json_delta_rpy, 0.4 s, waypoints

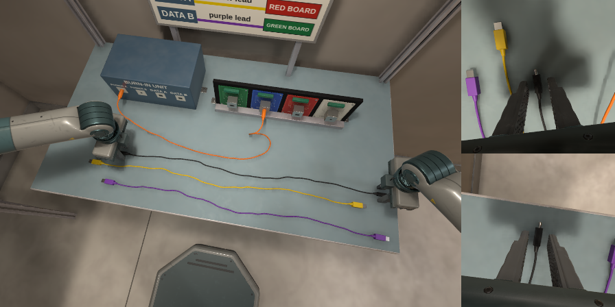R 568 -533 21, 0 -20 -98, -100 -1 0, 31. L 562 325 21, 0 21 -98, 100 1 0, 31. Base. Camera 364 -97 769, 32 7 -94, 18 -98 -2

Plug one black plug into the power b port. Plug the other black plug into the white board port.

{"right": {"position": {"x": 0.6, "y": -0.3, "z": -4.8}, "grip": 0.00}, "left": {"position": {"x": -0.3, "y": 0.1, "z": -4.6}, "grip": 0.00}, "base": {"forward": -0.2, "left": 0.0, "turn_left": 0.0}}
